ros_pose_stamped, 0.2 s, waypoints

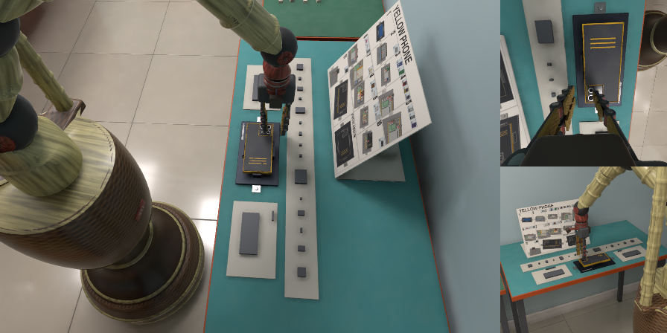R 541 288 61, 0 -1 -100, -99 -13 0, 38. Base. Camera 612 -294 835, -13 49 -86, 98 19 -3
pose: {position: {x: 0.5412, y: 0.2885, z: 0.0607}, orientation: {x: 0.752, y: -0.659, z: 0.001, w: 0.003}}
gripper: {position: 0.0384}
base: {forward: 0.0000, left: 0.0000, turn_left: 0.000}

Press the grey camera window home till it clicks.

pose: {position: {x: 0.5408, y: 0.2883, z: 0.0618}, orientation: {x: 0.752, y: -0.659, z: 0.001, w: 0.002}}
